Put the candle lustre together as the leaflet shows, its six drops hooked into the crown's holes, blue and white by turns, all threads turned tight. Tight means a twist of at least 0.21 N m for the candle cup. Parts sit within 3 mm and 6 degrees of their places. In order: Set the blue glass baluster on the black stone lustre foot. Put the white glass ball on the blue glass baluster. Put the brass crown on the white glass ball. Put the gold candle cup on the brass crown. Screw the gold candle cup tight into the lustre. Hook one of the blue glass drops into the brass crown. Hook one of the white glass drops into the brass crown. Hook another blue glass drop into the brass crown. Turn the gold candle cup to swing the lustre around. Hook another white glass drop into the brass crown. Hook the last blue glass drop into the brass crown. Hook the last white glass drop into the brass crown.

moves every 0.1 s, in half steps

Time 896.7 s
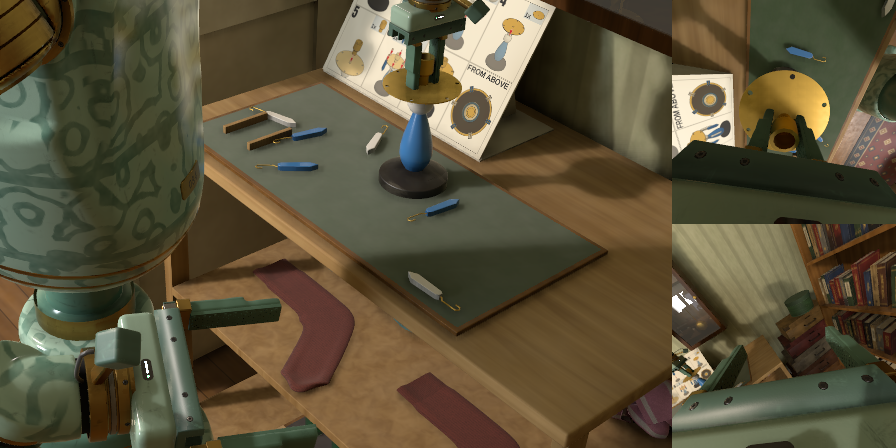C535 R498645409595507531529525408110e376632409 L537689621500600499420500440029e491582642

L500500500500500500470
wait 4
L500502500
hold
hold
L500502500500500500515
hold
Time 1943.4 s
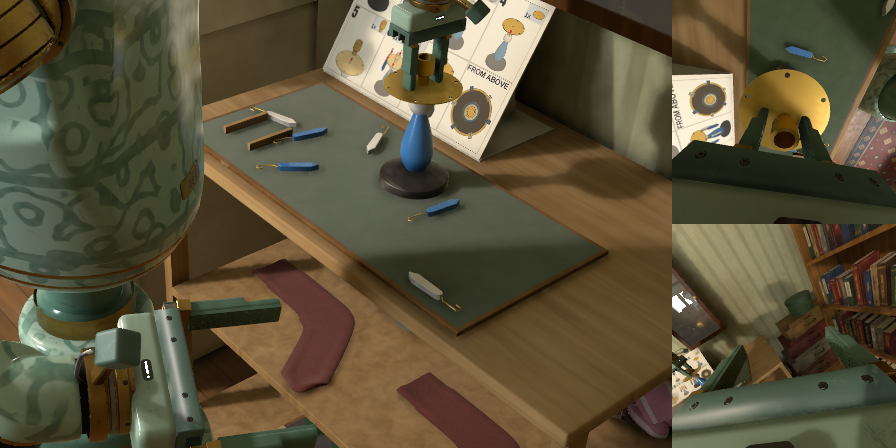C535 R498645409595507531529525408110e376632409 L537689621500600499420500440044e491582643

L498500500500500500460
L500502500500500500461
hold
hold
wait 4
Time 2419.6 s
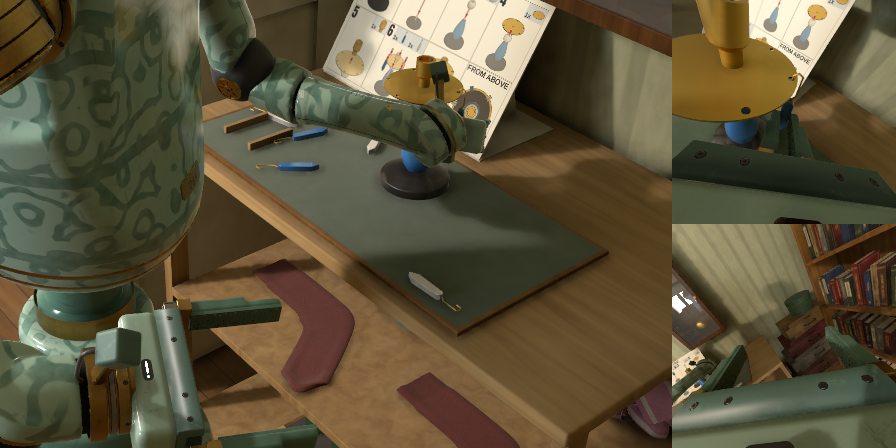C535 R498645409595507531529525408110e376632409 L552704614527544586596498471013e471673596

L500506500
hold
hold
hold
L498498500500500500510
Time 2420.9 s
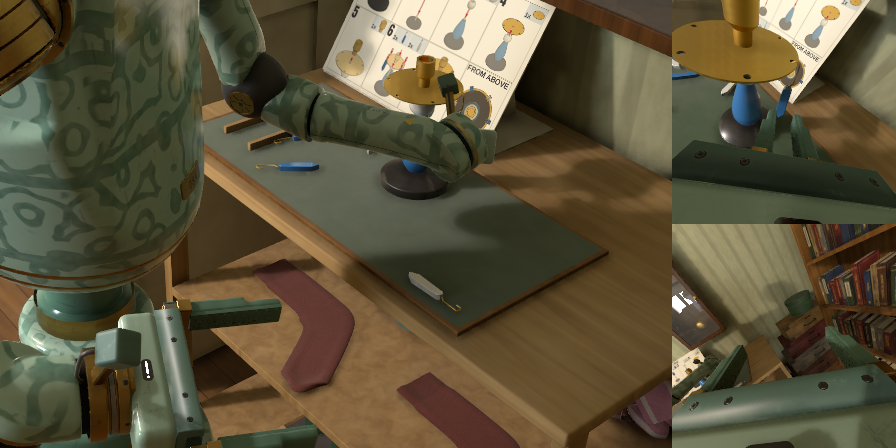C535 R498645409595507531529525408110e376632409 L552705607513545589599498487022e476673585

L486504470495498509500
L471508482494514515500
L456512490493528521500
L443516495493544525506
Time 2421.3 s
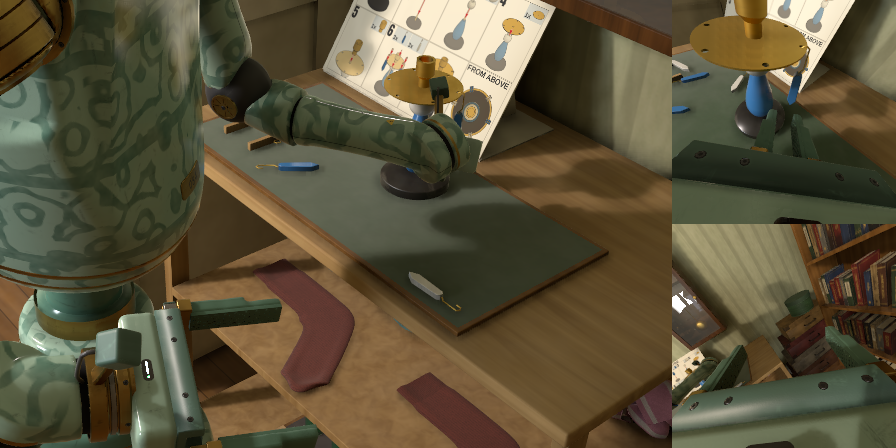C535 R498645409595507531529525408110e376632409 L545707603518550584596509474022e470675584

L432520501496556529500
L422522502502566532500
L414522503508576531500e412454647
L410522504516580530500e434428656
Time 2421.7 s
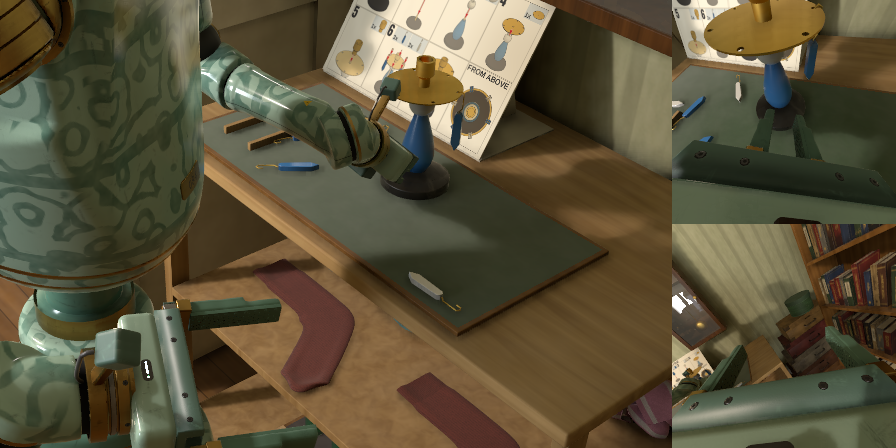C535 R498645409595507531529525408110e376632409 L529711603546555570568529433028e451672608

L411520510524578531500
L417518517530576532500
L427514526534572532500
L436510533541570533500
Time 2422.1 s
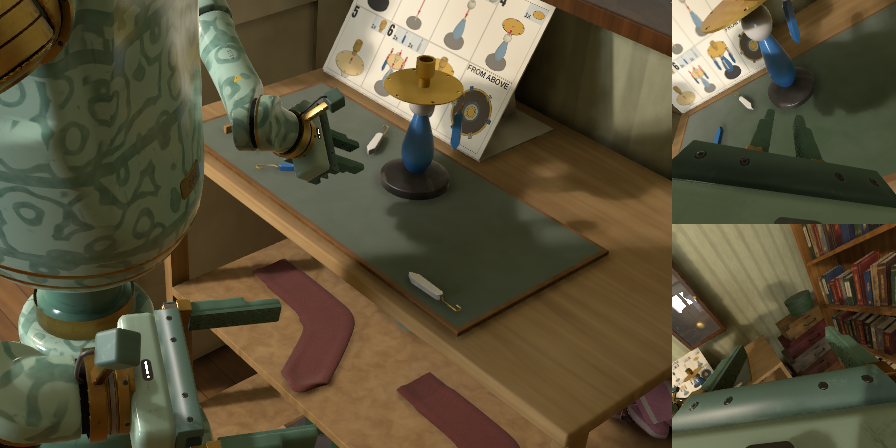C535 R498645409595507531529525408110e376632409 L512714607567554551517556419028e446653634

L440508536545568534500
L447506541547566536500
L451506545547564536500
L458504548547564534500
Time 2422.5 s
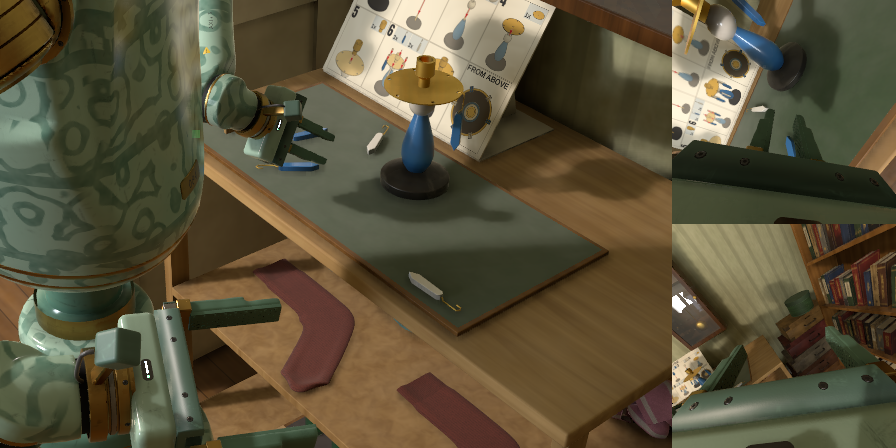C535 R498645409595507531529525408110e376632409 L501716615574557535466578447028e452636647

L462502549549562534500
L464502551549562534500
L469500553547564532500
L471500554547566532500
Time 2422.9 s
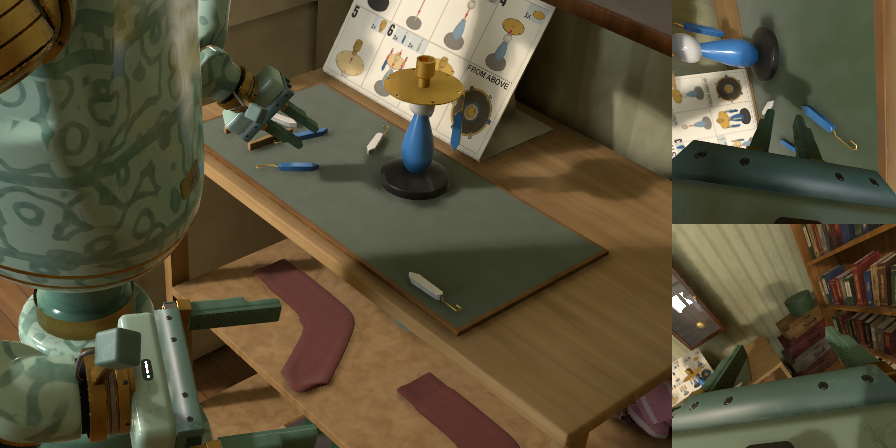C535 R498645409595507531529525408110e376632409 L494716626573564522434575499028e459621652

L473500556545566532500
L475498558544568531500
L475496558542570529500
L478498559540572527500
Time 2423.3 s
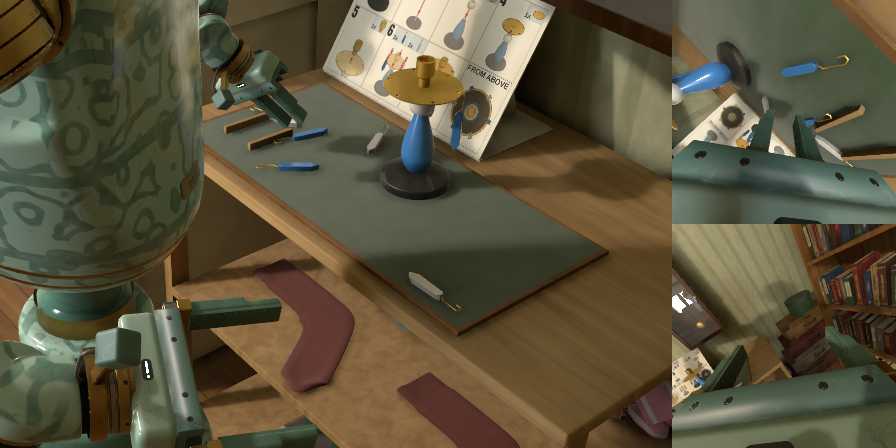C535 R498645409595507531529525408110e376632409 L489716637566574509435552555028e465608654

L480498559538574525500
L480498559537576523500
L479498557535576520500
L479498557530578516500
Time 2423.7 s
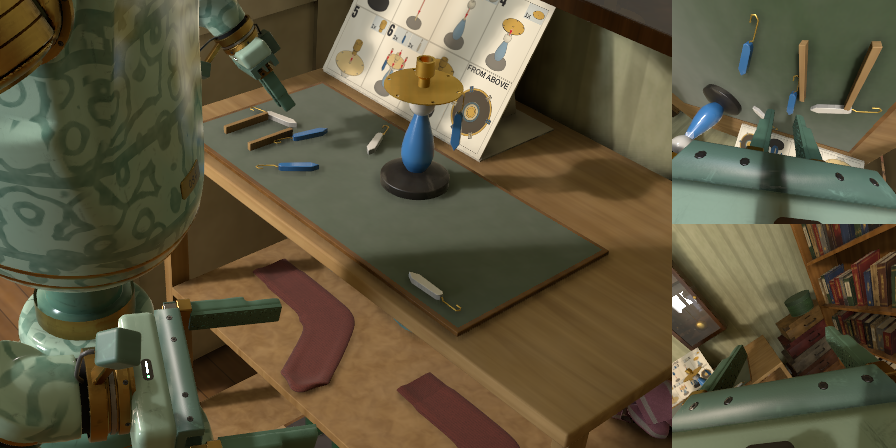C535 R498645409595507531529525408110e376632409 L484716650556583495471524593028e469599654

L481498557528580512500
L483500557525580509500
L483504553523578507500
L484506546519572504500
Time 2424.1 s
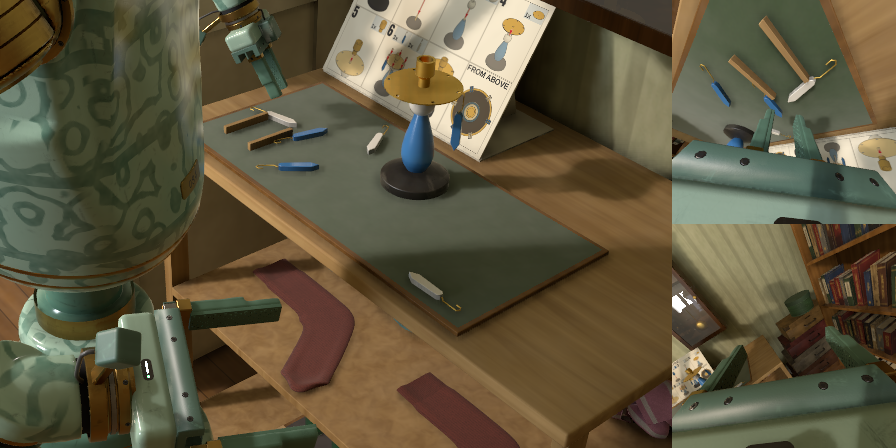C535 R498645409595507531529525408110e376632409 L480716661544588482527506596028e470598654

L489508538514562502500
L493512527508546501500
L498514516506530499500
L503512508504518499500
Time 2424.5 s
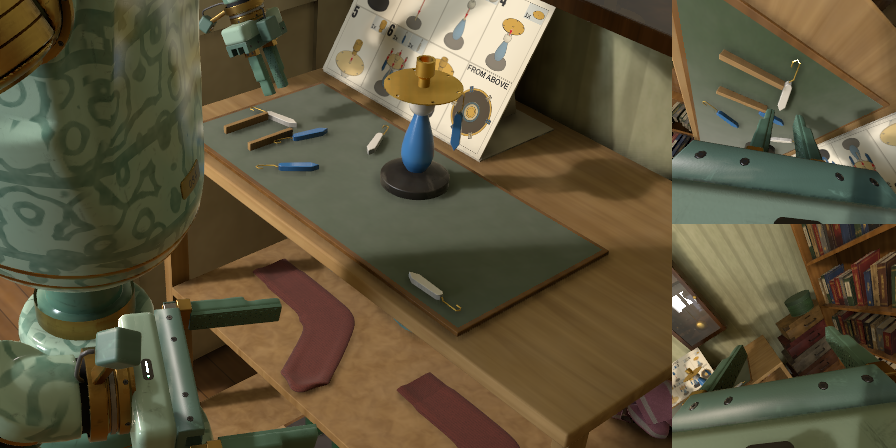C535 R498645409595507531529525408110e376632409 L479719666538589475555501584028e468602654

L502508502502508500500
hold
L500500500
hold
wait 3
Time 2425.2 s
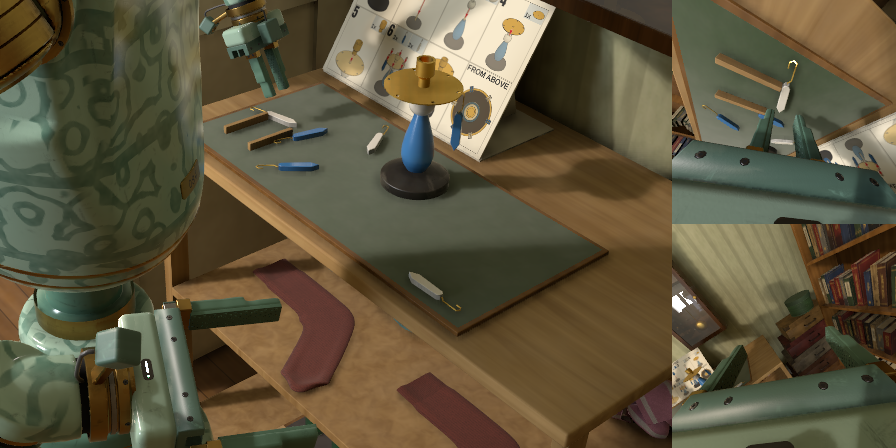C535 R498645409595507531529525408110e376632409 L479720666537589474556500583028e467603654

L505514495
L513532488
L516544486
L517544488
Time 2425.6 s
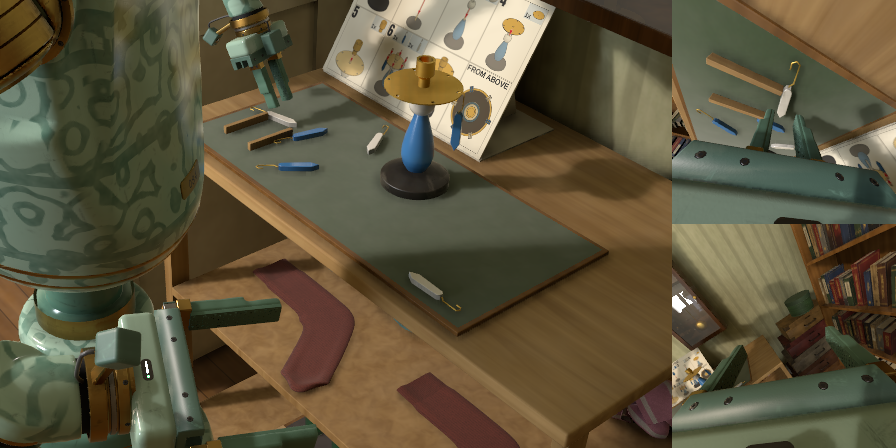C535 R498645409595507531529525408110e376632409 L482725665537589474556500583028e465608654

L513534490
L509522493
L506512497
hold
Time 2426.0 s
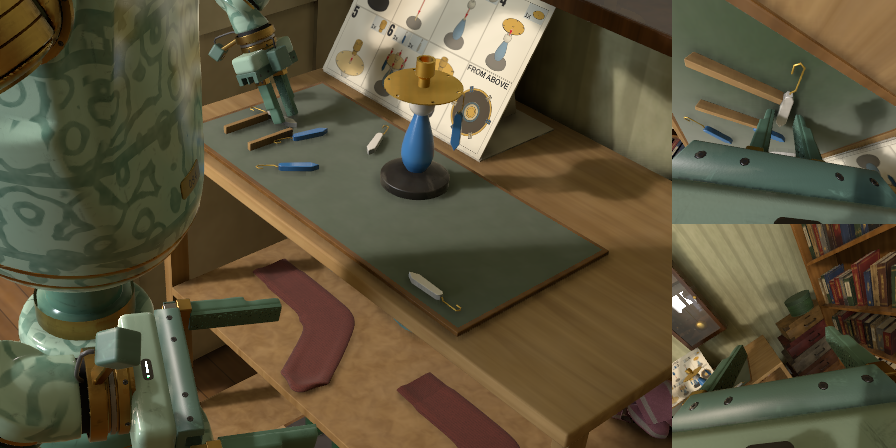C535 R498645409595507531529525408110e376632409 L484731663537589474556500583028e463613654

hold
hold
L500500500500498500473
hold
hold
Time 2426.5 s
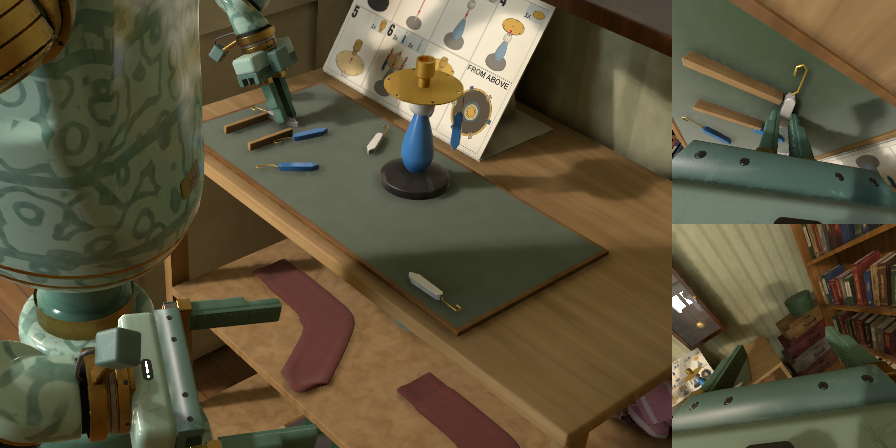C535 R498645409595507531529525408110e376632409 L484731663538589474556500583013e463613654

hold
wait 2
L499482496
L501464494498496500500
L508446485492486501500
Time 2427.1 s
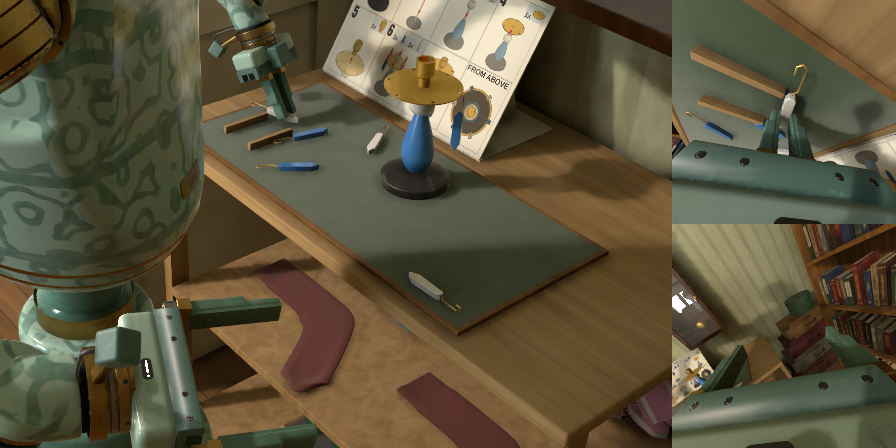C535 R498645409595507531529525408110e376632409 L484728662538589475555501584013e464609654

L513438474486474500500
L519438459478460499500
L523444447470448500500
L528454438464440499500
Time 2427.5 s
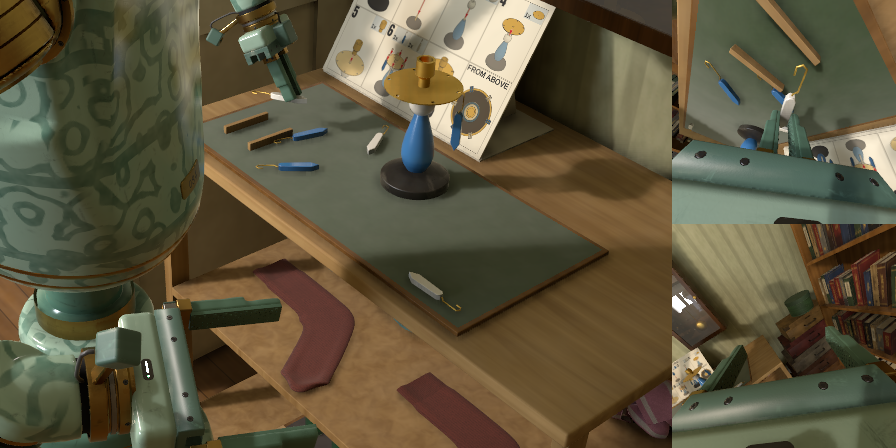C535 R498645409595507531529525408110e376632409 L488715655545585473530514594013e471597653

L528462434460438499500
L528472434456438500500
L530476434454440502500
L530480434452440502500
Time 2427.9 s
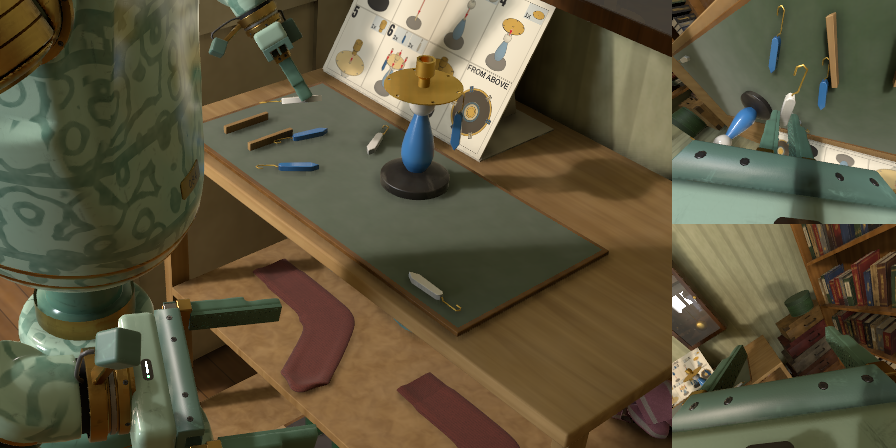C535 R498645409595507531529525408110e376632409 L494709641556578471487543589013e472593653

L530482436452442502500
L530486438452442502500
L532486439450442505500
L537488441450444505500
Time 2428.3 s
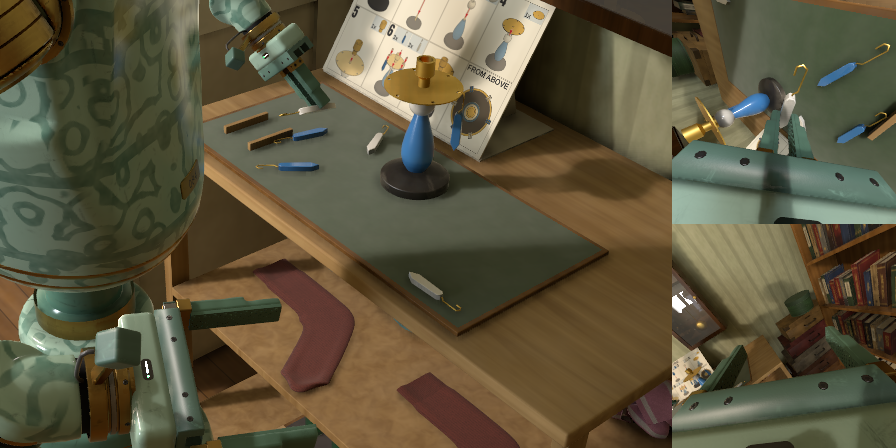C535 R498645409595507531529525408110e376632409 L501705628566569472453568556013e471595653

L537488441450444505500
L539490444450444505500
L540490448450444505500
L542492450450444505500
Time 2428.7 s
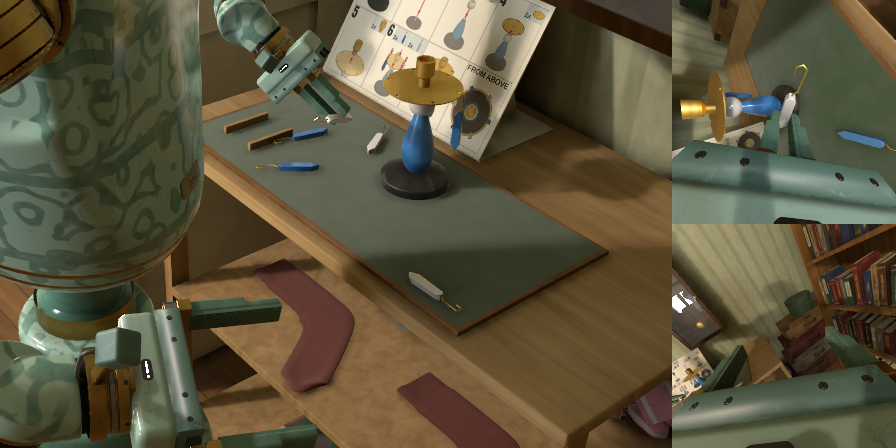C535 R498645409595507531529525408110e376632409 L509703617575562476437577505013e469600654

L546492450450444505500
L548494453450444503500
L549496455452444502500
L549498457452442500500
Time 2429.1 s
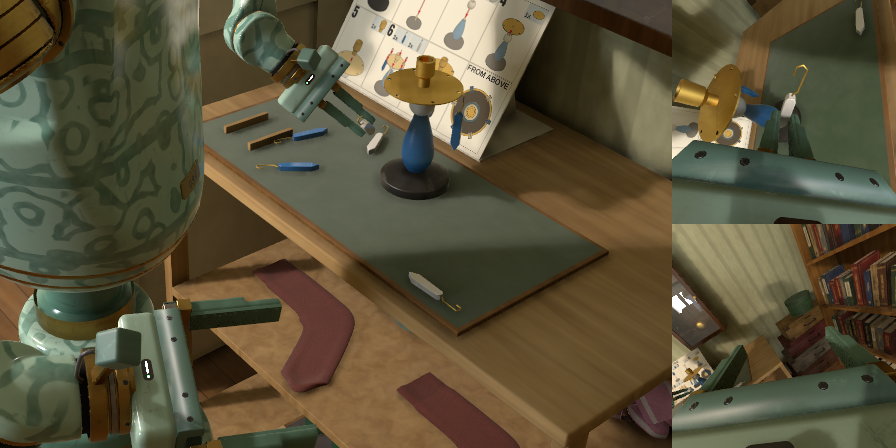C535 R498645409595507531529525408110e376632409 L519702607580558486444567452013e467609654

L553498461453442498500
L554498463453442494500
L554498465451444492500
L553500471450444488500
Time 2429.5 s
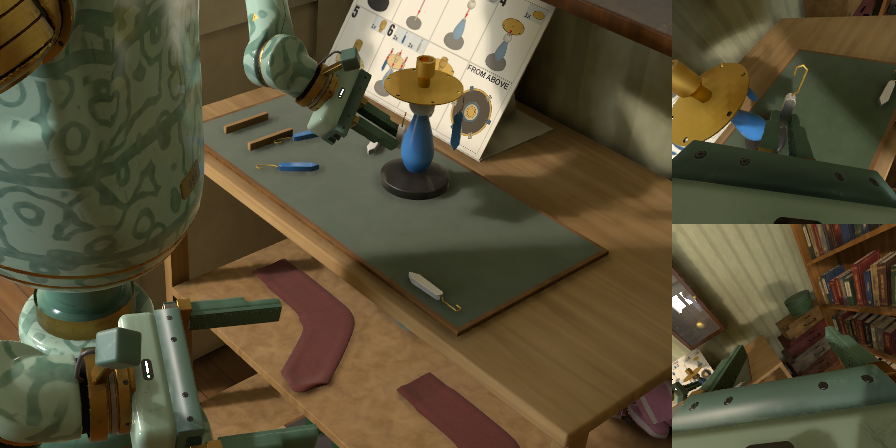C535 R498645409595507531529525408110e376632409 L530702599585553501474544414013e466624650

L551500477452446486500
L547502486456452486500
L538502495460458485500
L527506509468466486500
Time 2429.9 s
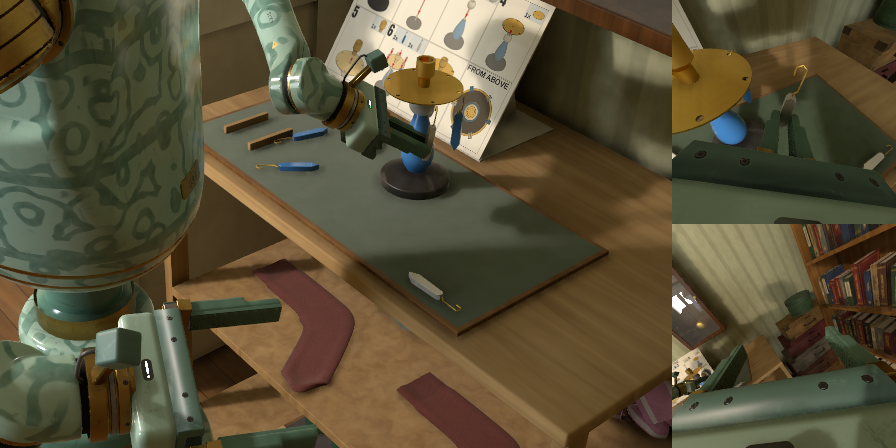C535 R498645409595507531529525408110e376632409 L540702596587548515510513401013e464639644

L517506520476476489500
L507506525485486492500
L499504526491494495500
L496504519498498498500
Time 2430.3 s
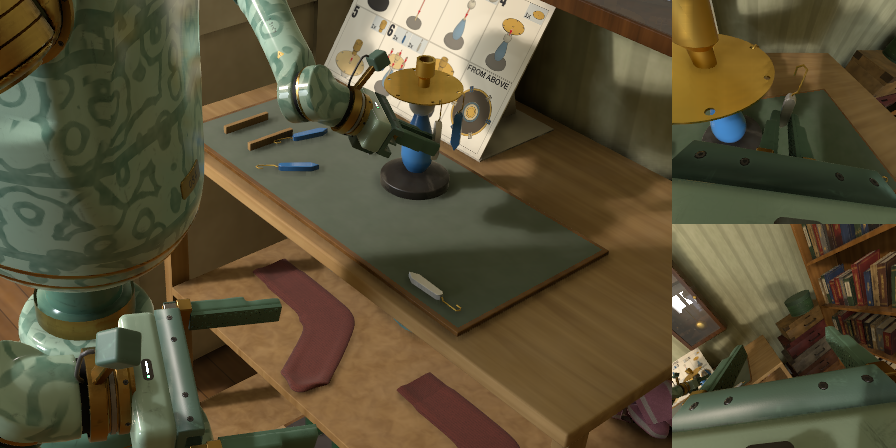C535 R498645409595507531529525408110e376632409 L542703600587545520523499403013e462641643

hold
hold
hold
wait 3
L497498508
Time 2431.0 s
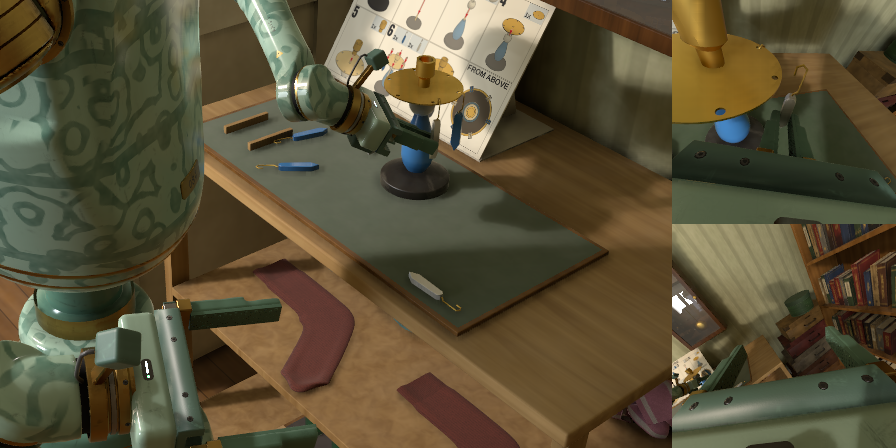C535 R498645409595507531529525408110e376632409 L542704601587545520523499403013e462641643

L494498517
L494500519
L494502515
L495502509
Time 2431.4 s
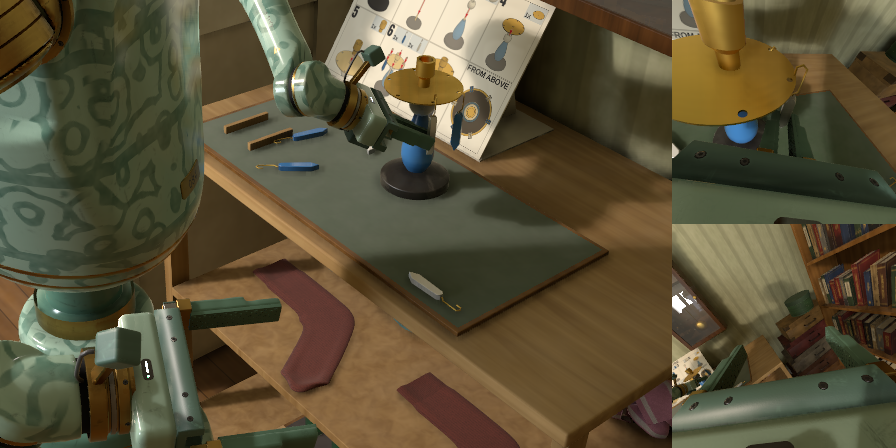C535 R498645409595507531529525408110e376632409 L541704605587545520523499403013e461638645

L499502504
L500506502
L500508500
L500510500
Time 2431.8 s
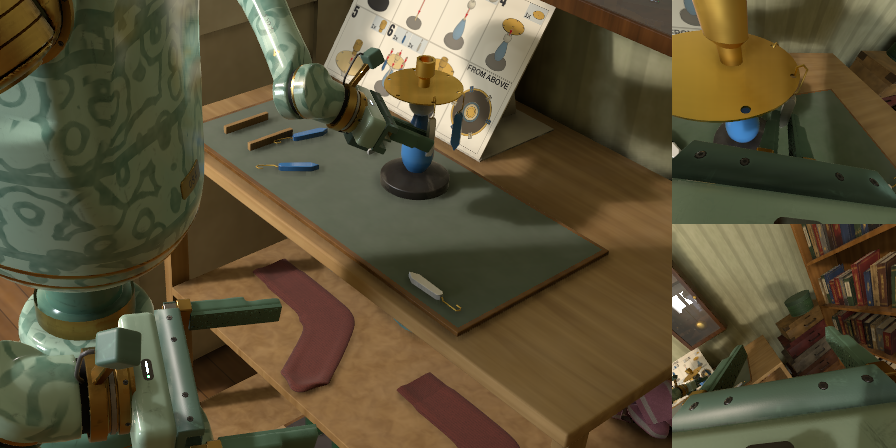C535 R498645409595507531529525408110e376632409 L541705605587545520523499403013e461638645

L500510500
L500508500
L498506500
L498502500
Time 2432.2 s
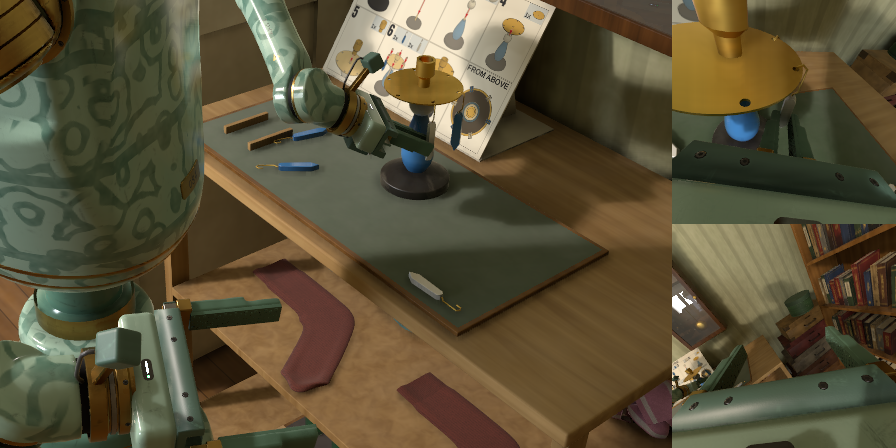C535 R498645409595507531529525408110e376632409 L541707605587545520523499403013e461640644

hold
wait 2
L500500500500500500510
L500500500500500500508
hold
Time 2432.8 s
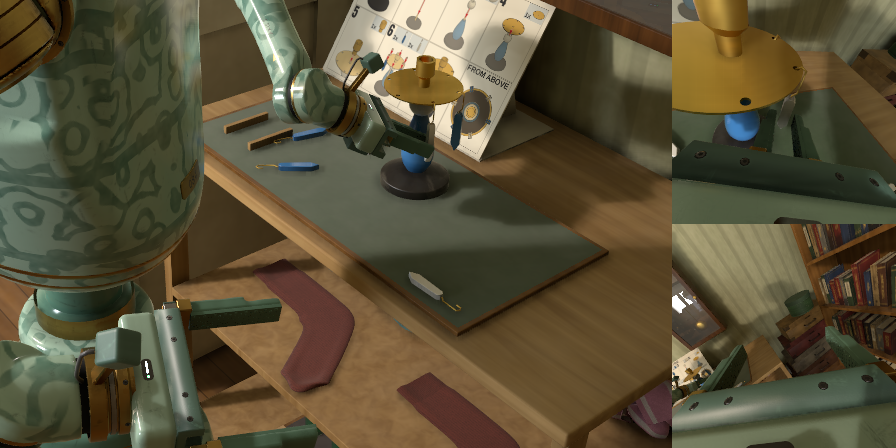C535 R498645409595507531529525408110e376632409 L541707605587545520523499403021e461640644

hold
L494500497500494500500
L479500491500486500500
L468498484500478502500
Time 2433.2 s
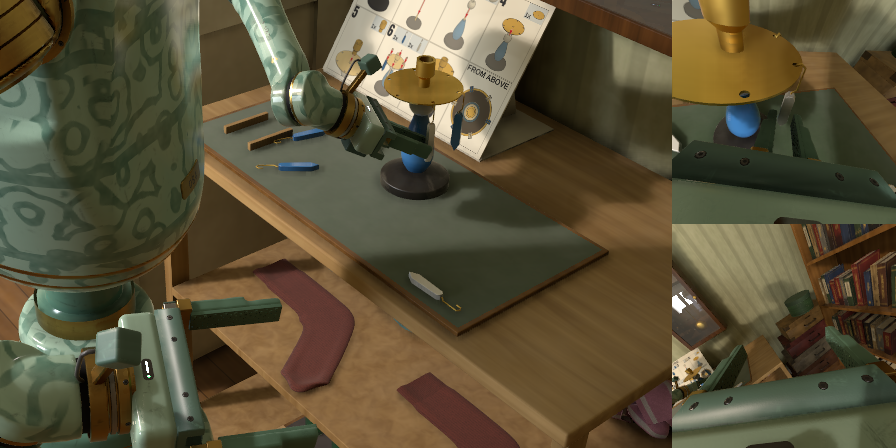C535 R498645409595507531529525408110e376632409 L539707604586545524527499404021e460642643

L463498477500474500500
L463500479496472501500
L468500490488472500500
L472500506477468497500
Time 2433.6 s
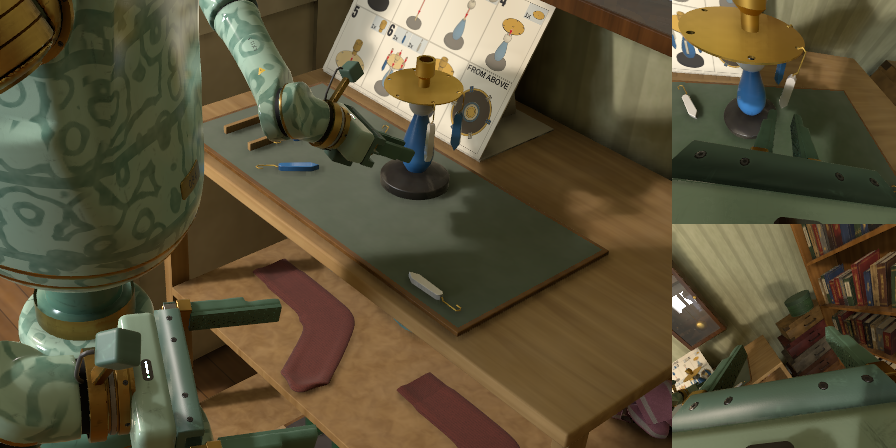C535 R498645409595507531529525408110e376632409 L531707601580547538545496411021e453651637

L470500520469462494500
L466500533461452493500
L463498543456444490500
L462496549456436486506e447512483
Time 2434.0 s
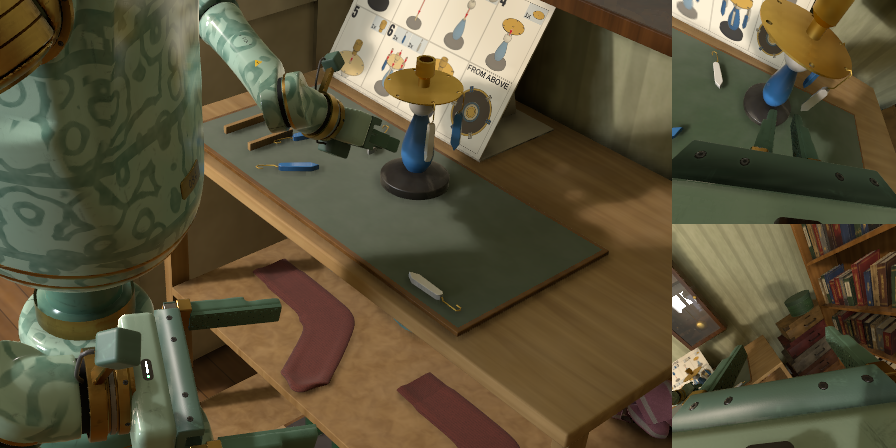C535 R498645409595507531529525408110e376632409 L525707607568555549570472435021e444653634

L462496551457432483500
L463498553459432479500
L463498553460434475500
L462498551462434471500
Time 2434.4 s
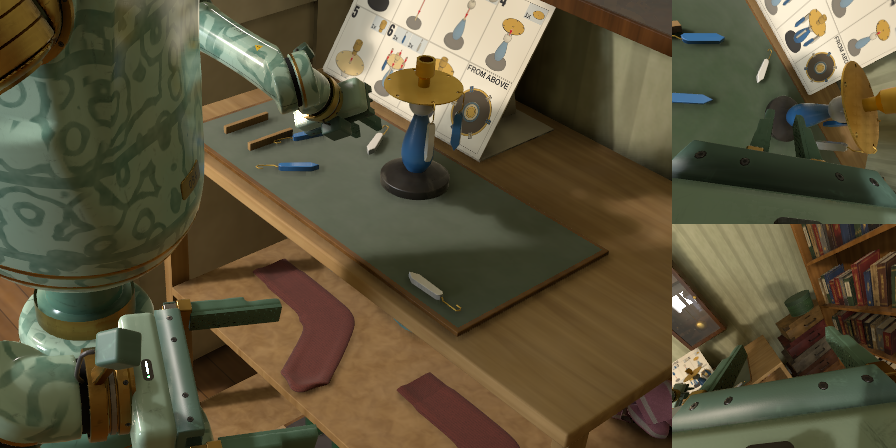C535 R498645409595507531529525408110e376632409 L516707618550564559584447486027e432656628

L462500549462434469500
L462504549459436467500
L464504547459440465500
L466506545459442465500
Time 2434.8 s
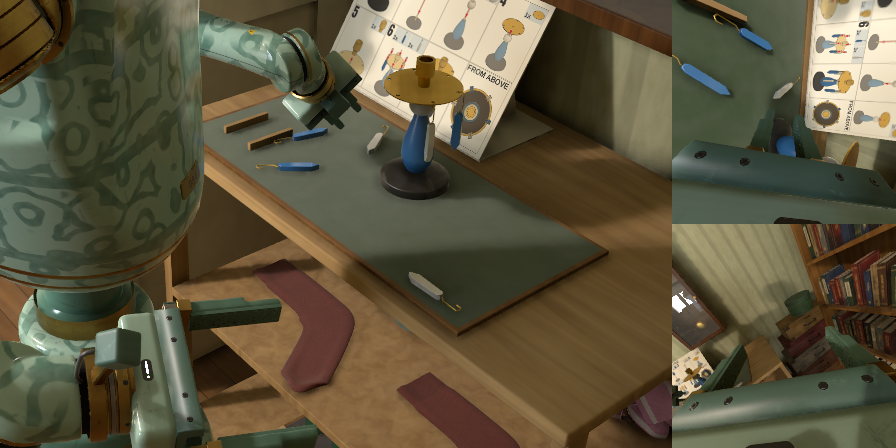C535 R498645409595507531529525408110e376632409 L508707629538571559563433540027e420657620

L465508543457442463500e454494472
L465510541455444464500e454488476
L467512539453446464500e457486477
L467514539451446466500e461486477
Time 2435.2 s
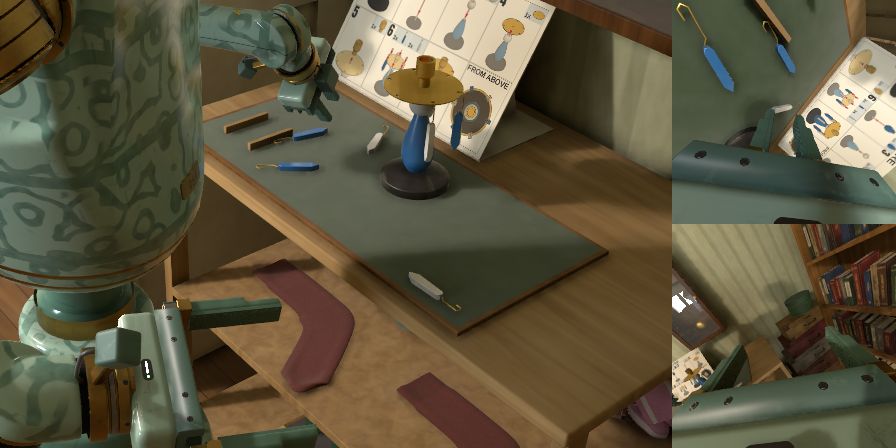C535 R498645409595507531529525408110e376632409 L501710638535580549521442579027e410655615

L469514538449446466500e467486480
L470516536449446468500e472486488
L470518536450448472500e481490492
L476520535455452478500e490494497
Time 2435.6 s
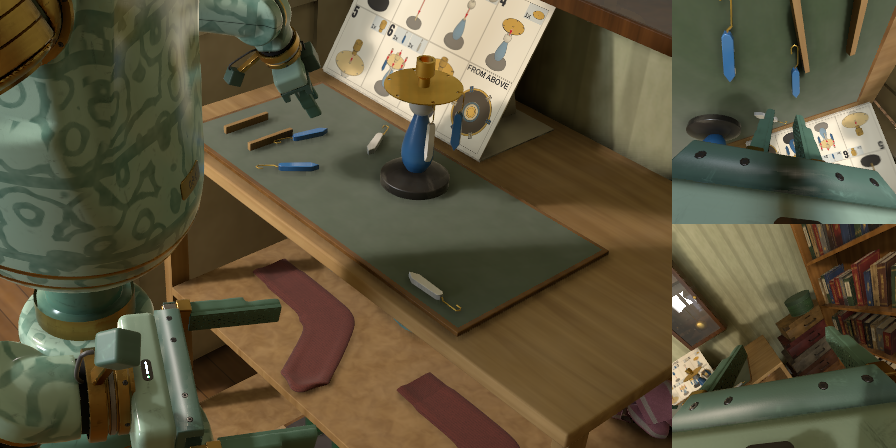C535 R498645409595507531529525408110e376632409 L495713645538587533476475594027e405653612

L482522533461458483500e500498502
L489524526470470490500
L498524516481482494500
L503518510492490497500
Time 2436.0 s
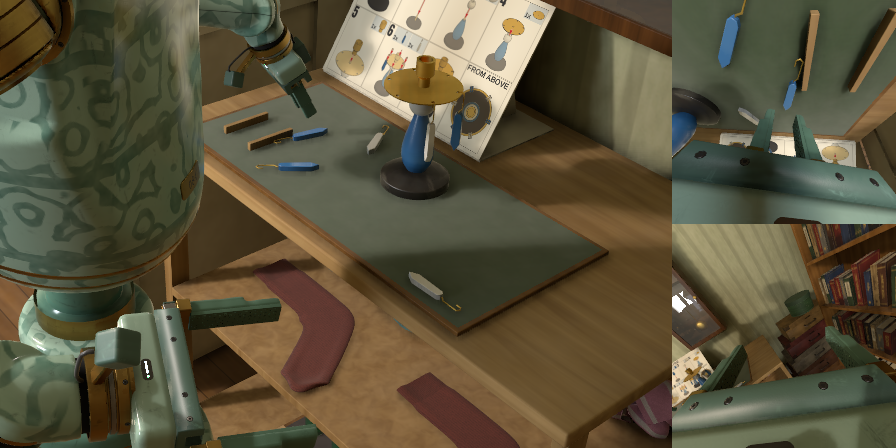C535 R498645409595507531529525408110e376632409 L492718651539589522453499588027e405653613

L503508504498496498500
L500502502
L500500500500500500500
L500500500
hold
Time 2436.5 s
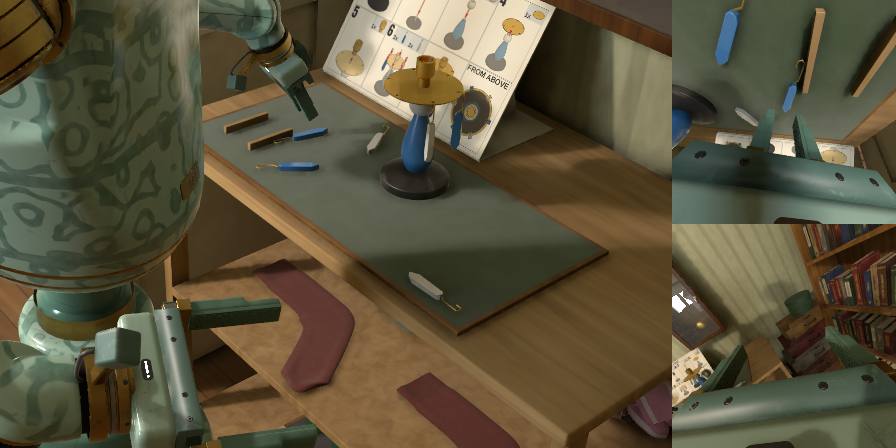C535 R498645409595507531529525408110e376632409 L493720651540589521451501587027e406653613

hold
hold
L503516506
L508534513
L512544515500498500500
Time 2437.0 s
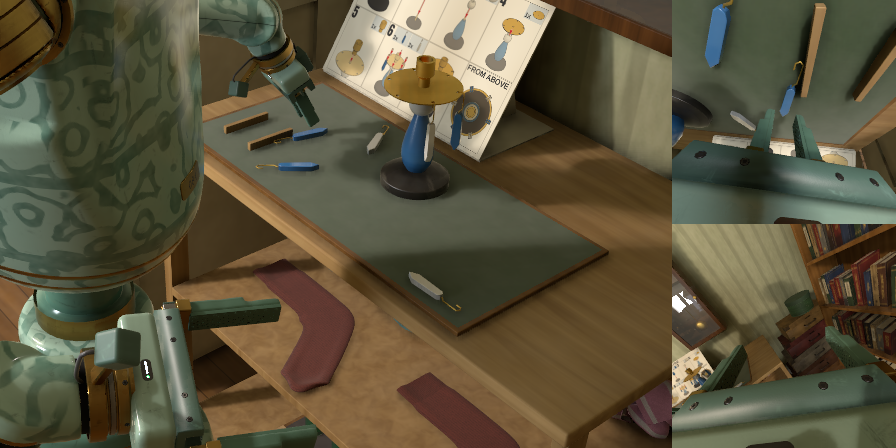C535 R498645409595507531529525408110e376632409 L494724653540589521451501587027e408655613

L516542512
L513534508
L509522507
L504510503
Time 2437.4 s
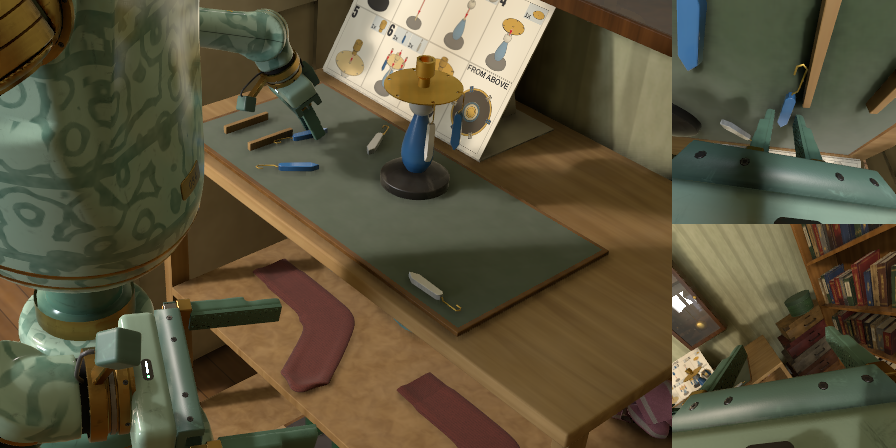C535 R498645409595507531529525408110e376632409 L496731654539589522451501587027e413658613

L502504502
hold
hold
L500498500500500500473
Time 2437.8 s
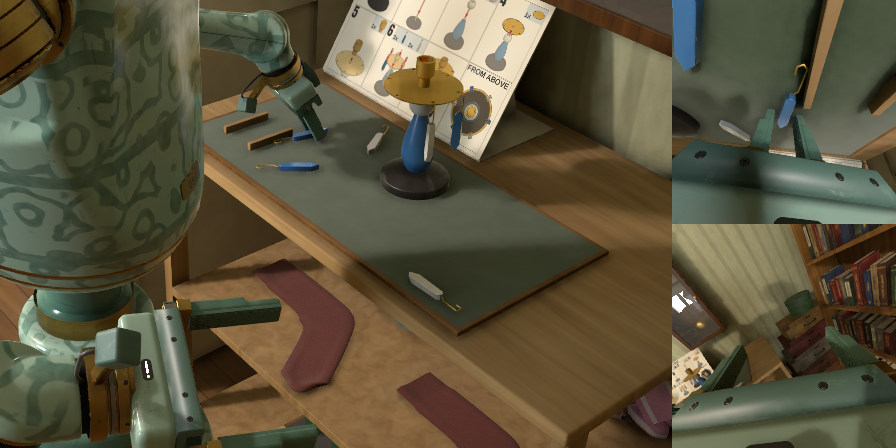C535 R498645409595507531529525408110e376632409 L496731654539589522451501587026e413658613

hold
L500500500
hold
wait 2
L501486494496498499500
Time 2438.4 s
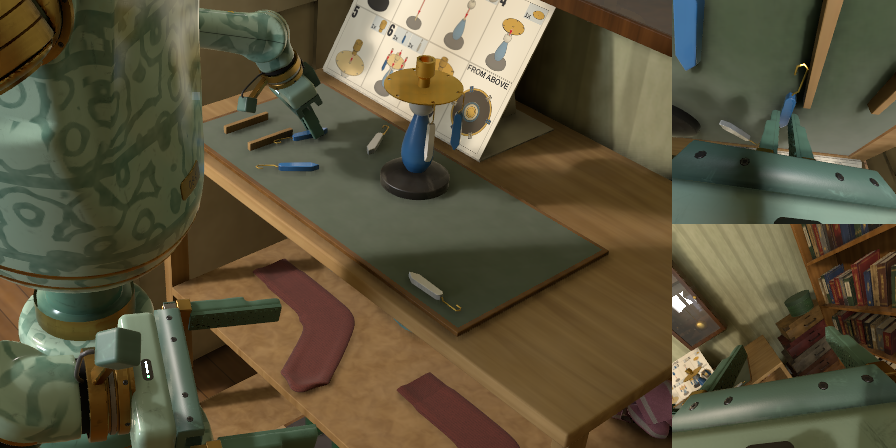C535 R498645409595507531529525408110e376632409 L496731654539589521451501587013e413658613

L504472485492494499500
L508464471484488500500
L512464454474482501500
L516464437462476501500
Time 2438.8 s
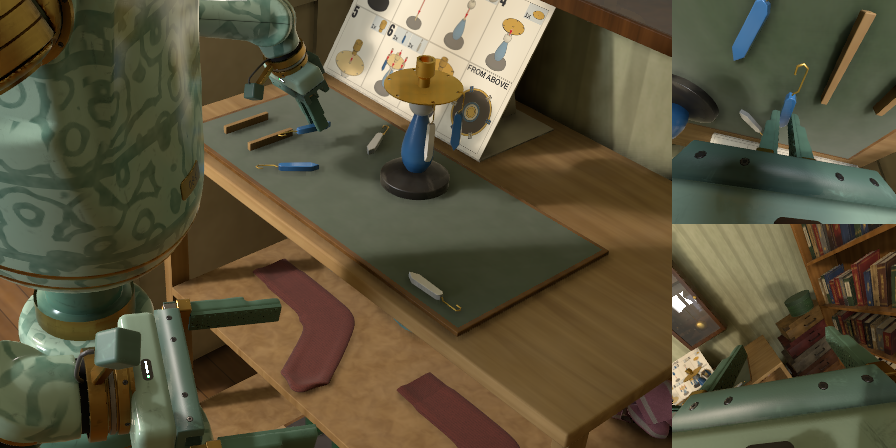C535 R498645409595507531529525408110e376632409 L498724647538592513442513580013e412657614

L520464425454470502500
L523464410448464507500
L525464400443458510500e523510505
L525466398439456512500e525510507
